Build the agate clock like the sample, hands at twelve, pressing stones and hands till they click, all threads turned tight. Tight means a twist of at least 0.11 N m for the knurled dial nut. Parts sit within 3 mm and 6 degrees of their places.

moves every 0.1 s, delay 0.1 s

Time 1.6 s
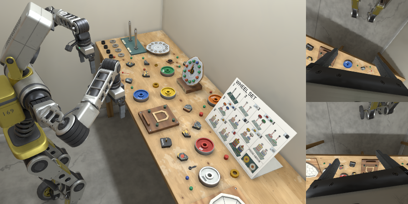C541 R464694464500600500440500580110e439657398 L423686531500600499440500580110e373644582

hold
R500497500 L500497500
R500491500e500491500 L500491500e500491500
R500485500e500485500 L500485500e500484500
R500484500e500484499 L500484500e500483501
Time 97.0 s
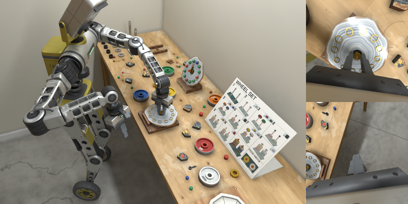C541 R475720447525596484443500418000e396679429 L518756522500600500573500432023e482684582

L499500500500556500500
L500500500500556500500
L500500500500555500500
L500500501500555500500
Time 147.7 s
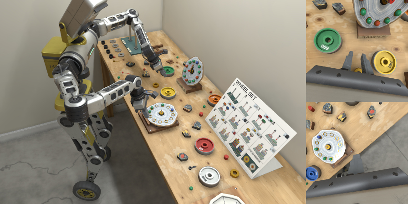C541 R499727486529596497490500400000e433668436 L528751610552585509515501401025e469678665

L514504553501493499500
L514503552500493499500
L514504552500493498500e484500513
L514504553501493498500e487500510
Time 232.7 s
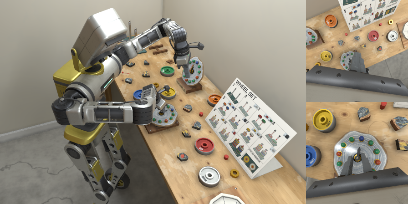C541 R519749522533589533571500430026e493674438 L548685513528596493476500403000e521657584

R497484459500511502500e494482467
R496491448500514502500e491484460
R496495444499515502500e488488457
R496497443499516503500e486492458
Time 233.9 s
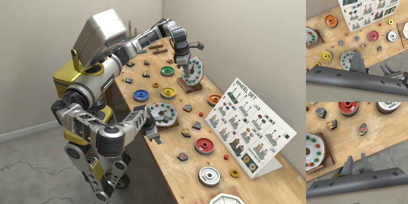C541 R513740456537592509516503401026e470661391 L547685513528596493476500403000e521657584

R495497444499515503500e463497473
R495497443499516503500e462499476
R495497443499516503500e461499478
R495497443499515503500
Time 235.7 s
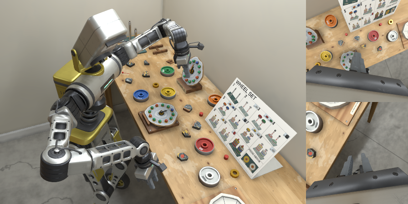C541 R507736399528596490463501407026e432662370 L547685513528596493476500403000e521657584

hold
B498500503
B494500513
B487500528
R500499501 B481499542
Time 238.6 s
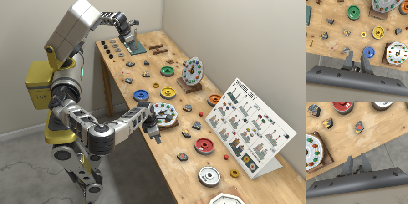C541 R513736457529596505515501401026e462662394 L475701598531594513540500408024e407670633

L474529540501494498500
L474529540502494498500
L474529540502495498500e449517488
L474529540501495498500
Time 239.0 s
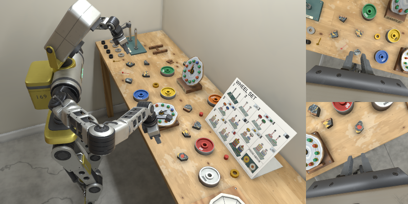C541 R512736457529596505515501401026e462662394 L464714616532593518547501412024e384678632

L474528540501494498500
L474529541502494499500
L475529540502494498500e466508482
L474529540501494498500e470508482
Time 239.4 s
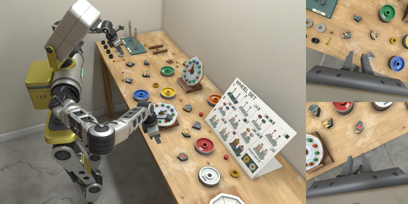C541 R513736457529596505515501401026e462662394 L453726633533592522554501416024e365683626

L474528540501494498500e477507484
L474528541501495498500e481504486
L474529540501495498500e485504488
L474529540502494498500e490504491
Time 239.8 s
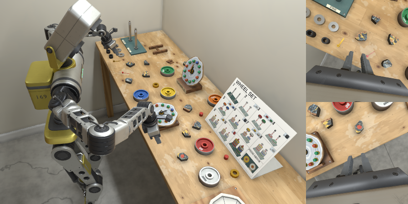C541 R513736457529596505515501401026e462663394 L442739650534590526560500420024e355686619

L476529537502494498500e494504494
L479529533501495498500e498506497
L486526522
L493521511
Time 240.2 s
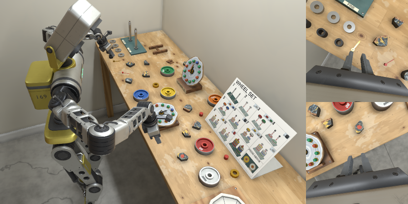C541 R513736457529596505515501401026e462662394 L433751666534589530566500425024e351688616

L498512503501499500500
hold
hold
hold
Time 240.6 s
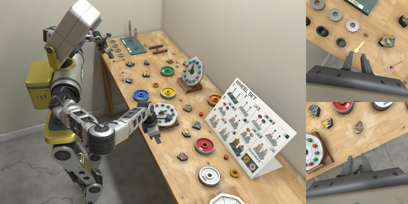C541 R513736457529596505515501401026e462662394 L432756667534589531567500426024e352688616

L496491497
L493481494
L490473491
L489470490e486497487
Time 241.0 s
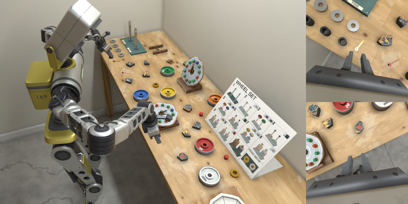C541 R513736457529596505515501401026e462662394 L430750665534589531567500426024e350687615

L491475491e489499489
L494482494e493498493
L497491497e497498497
Le499499499
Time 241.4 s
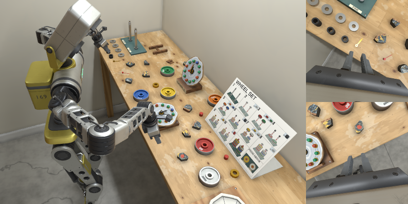C541 R513736457529596505515501401026e462663394 L426741662534589531567500426024e345686610

hold
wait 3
L497491497
L493481494
L490473491e490497489
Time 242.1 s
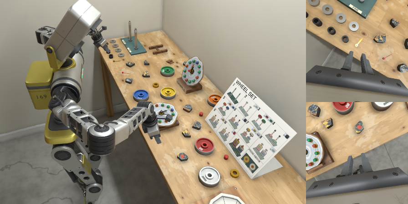C541 R513736457529596505515500401026e462662394 L426739662534589531567500426024e344686610

L489471490e491498489
L491475491
L493482494
L496491497
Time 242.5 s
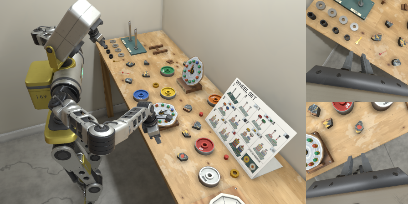C541 R512736457529596505515501401026e462662394 L422728658534589531567500426024e340684605

hold
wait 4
L501500500
hold
hold
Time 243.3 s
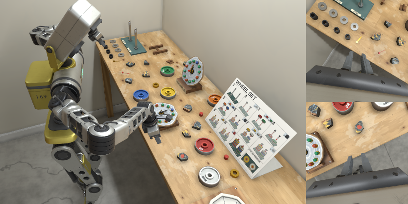C541 R513736457529596505515501401026e462662394 L421726657534589531567500426024e340684604

hold
L505511505500501500500
L510523510500503500500
L514535515500504500500e514508515
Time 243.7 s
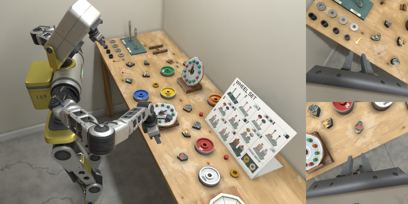C541 R512736457529596505515501401026e463662394 L422729658535589531566500425024e340684605

L517542517500504500500e516510517
L517545517500504500500e519507519
L515544514500504500500e518505517
L510535509500503500500e513507511
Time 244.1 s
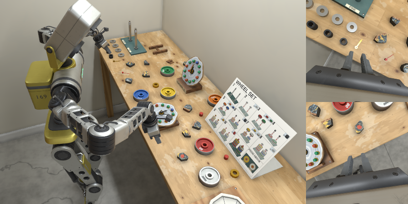C541 R513736457529596505515501401026e462662394 L429746665536589528562500421024e347687612

L504524504
L501512502
L500504500
hold
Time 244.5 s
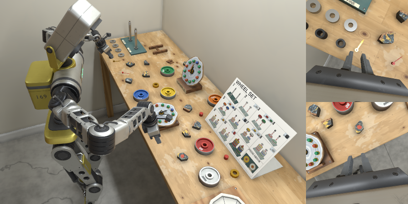C541 R513736457529596505515501401026e462662394 L431755667537589527560500420024e351689616

hold
L500500501498500502500
L501500502496500505500
L503499502495500507500
L503499501495500507500
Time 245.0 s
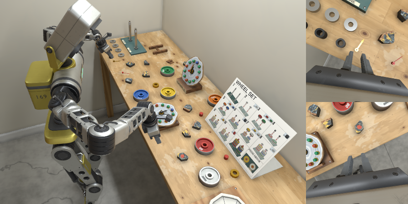C541 R512736457529596505515501401026e462662394 L431755667534591525560500420024e353688617

L502499501496500506500
L501499501497500504500
L501500501498500502500
hold
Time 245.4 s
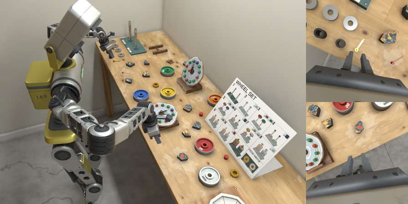C541 R513736457529596505515501401026e462662394 L432755668526595519560500420024e358686621

L500500500
hold
L500501500
L501508502
L503515504
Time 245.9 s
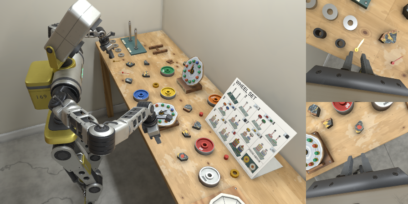C541 R513736457529596505515501401026e462662394 L432755668525595519560500420024e358686622

L505519504
L505520504
L505518503500501500500e511503506
L503514503e508504504
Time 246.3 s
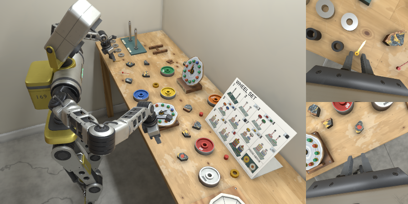C541 R513736457529596505515501401026e462662394 L434764670525595519560500420024e362685624

L502507502
hold
L500500500
L500500500500500500476
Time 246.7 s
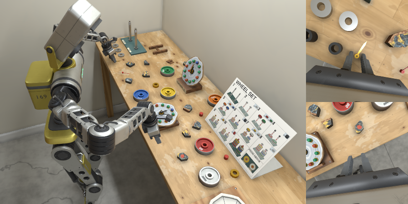C541 R513736457529596505515501401026e462662394 L435766670525595518559500419024e364686625

hold
hold
hold
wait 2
L500487499
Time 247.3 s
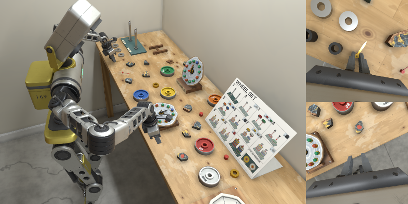C541 R513736457529596505515501401026e462662394 L435766670525595518559500419012e364686625

L503474496
L510474481500499500500
L519481466e498498499
L526487456500499500500e504500502
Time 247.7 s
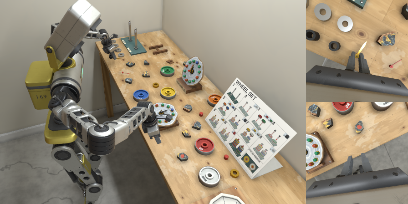C541 R512736457529596505515501401026e462662394 L438757665525595519560500420012e362685624

L529491453500498500500e509500505
L529494451e515499508
L529495451
L528495451500499500500
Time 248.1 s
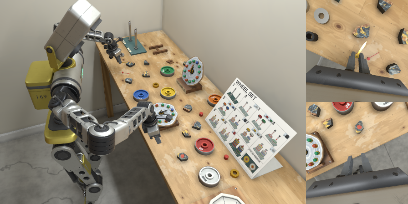C541 R512736457529596505515500401026e462662394 L450754644525595520561500421012e365685626

L528495451500498500500
L529495451
L529495451499499500500
L528494451499498500500
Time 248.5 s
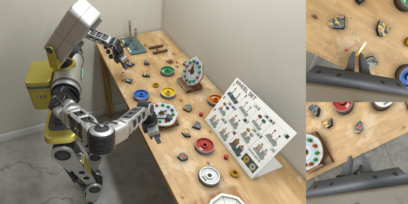C541 R513736457529596505515500401026e462662394 L462752623524595520563501422012e379682631

L528494451
L529494451e560488502
L529494451500499500500e565486495
L529494451500498500500e564485491
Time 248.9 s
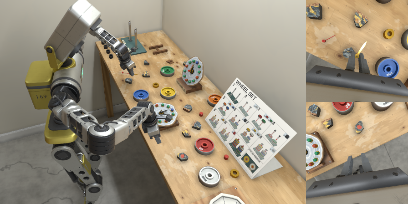C541 R513736457529596505515500401026e463662394 L474749602524595520564500423012e402677634

L529495451499498499500e562488484
L529494451e560491477
L529494451500499500500e558491473
L528494451500498500500e555494467
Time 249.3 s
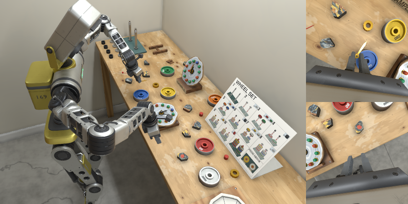C541 R513736457529596505515500401026e462663394 L486747581524595521566500425012e430672627

L528495450e550495464
L528495451
L529494451500499500500
L529495451
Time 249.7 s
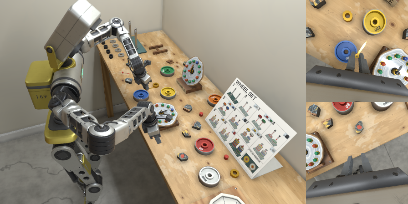C541 R513736457529596505515500401026e463662394 L498744560523595521567500426012e451670612

L529494451500499499500
L528494451499499499500
L528494451499499499500
L527496453500499500500e520501450
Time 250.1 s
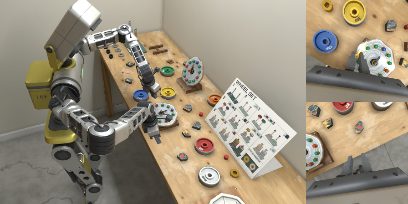C541 R513736457529596505515500401026e463662394 L510742539522595522569500428012e465671592

L525499457500499500500
L518506470
L510513484
L504511495500500499500
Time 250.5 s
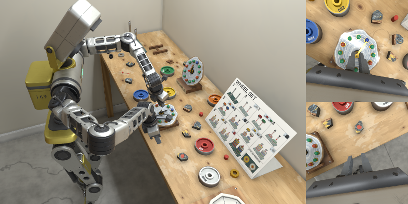C541 R513736457529596505515500401026e463662394 L518743523522595522570500429012e472673573

hold
hold
hold
L500503501
L499506500500499500500
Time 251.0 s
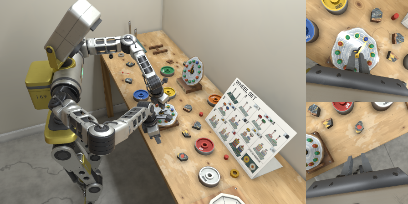C541 R513736457529596505515501401026e462662394 L519745523522595522570500429012e472675571

L499508500
L499507500
L499507500
L499507500
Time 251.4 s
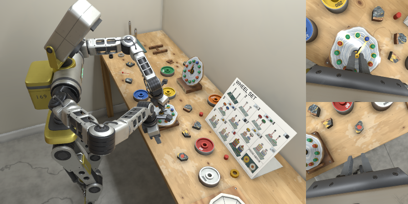C541 R513736457529596505515501401026e462662394 L519748523522595522571500429012e472676571

L500505500
hold
hold
L500502498
L501502497
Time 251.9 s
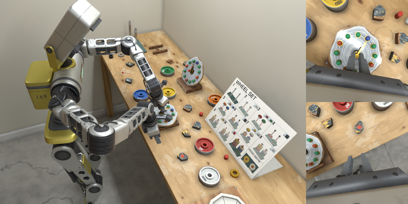C541 R512736457529596505515501401026e462662394 L518749523522595522571500429012e472677571

L502502499
L502500501
L501499503
L499499503
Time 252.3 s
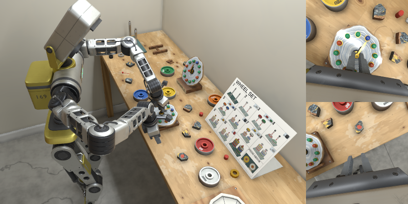C541 R512736457529596505515501401026e462662394 L519750522522595522571500429012e472677570

L498499501
L498500499
L500500498
L502500499
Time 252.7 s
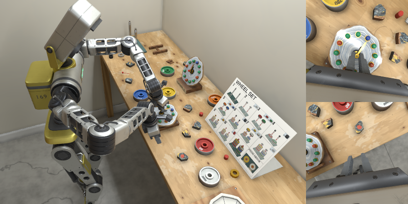C541 R513736457529596505515501401026e463662394 L518750523523595522571500429012e472677571

L502499500
L501499502
L500499502
L498500501
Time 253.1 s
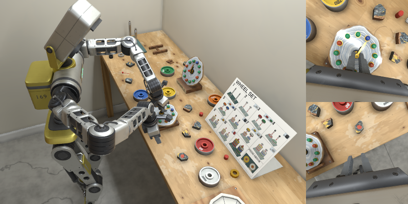C541 R513736457529596505515501401026e462662394 L519750523522595522570500429012e472677571

L499500500
L500500499
L501500499
L502500500
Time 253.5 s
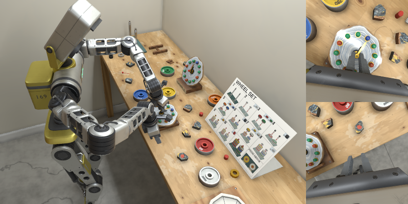C541 R513736457529596505515501401026e462662394 L519749523522595522571500429012e472677571

L501500500
L500500500
hold
hold
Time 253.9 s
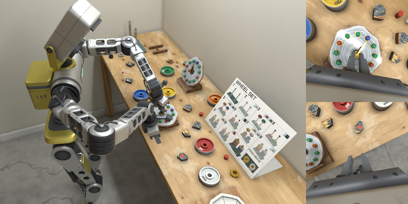C541 R513736457529596505515501401026e462662394 L519749523522595522571500429012e472677571

L498500500
L497500499
L498500500
L499500501
L499500502
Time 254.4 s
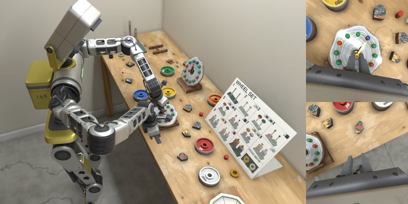C541 R513736457529596505515501401026e462662394 L518749522523595522571500429012e472677571

L500500503
L501500503
L502500503
L503500502
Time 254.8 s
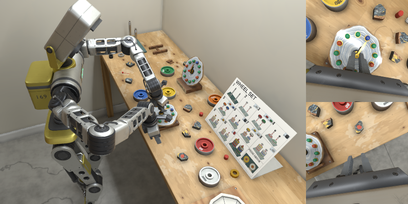C541 R513736457529596505515501401026e462662394 L518749523522595521570500429012e472677572

L504500501
L503500500
L502500499
hold
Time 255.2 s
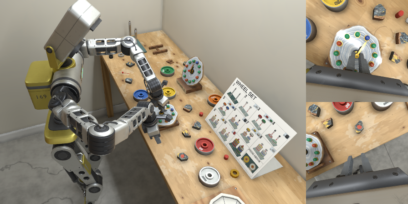C541 R512736457529596505515501401026e462662394 L519749523522595522571500429012e472677571

L501500498
hold
L499500498
hold
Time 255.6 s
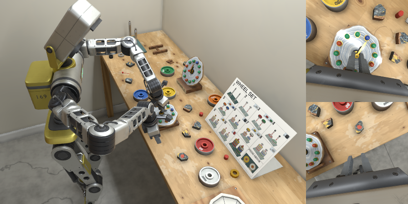C541 R512736457529596505515500401026e463662394 L519749522522595522571501429012e472677570

L498500499
L499500500
L500500501
L501500501
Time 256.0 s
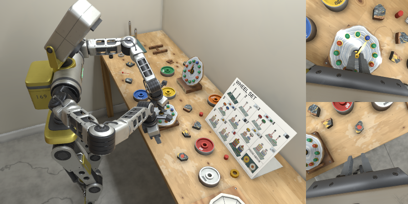C541 R513736457529596505515501401026e463662394 L518749522522595522571500429012e472677571

hold
hold
L500500502
hold
